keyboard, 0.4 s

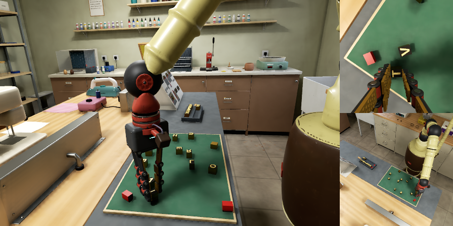R -59 355 466, 1 100 0, 85 0 53, 24. Base. Camera 400, -1 32 95, 100 4 0

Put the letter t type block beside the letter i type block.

> d1 r11 s1 x6
